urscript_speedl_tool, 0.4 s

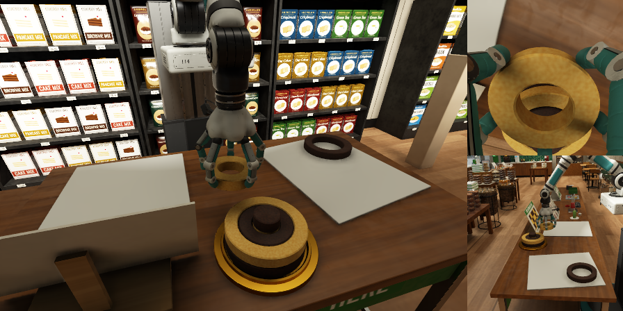R -9 284 449, -1 100 0, 96 1 -29, 110, tips 0 -66 147, 59 -20 147, 37 49 147, -37 50 147, -57 -20 147. Base. Camera 431, -1 48 87, 100 1 0

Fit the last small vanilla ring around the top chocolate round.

speedl(in_tool([-0.116, 0.186, 0.015, 0.00, 0.00, 0.00]), a=5)
rq_move(101)
set_thumb([0.000, 0.000, 0.000])
set_index([0.000, 0.000, 0.000])
set_middle([0.000, 0.000, 0.000])
set_ring([0.000, 0.000, 0.000])
set_little([0.000, 0.000, 0.000])
set_base([0.000, 0.000, 0.000])
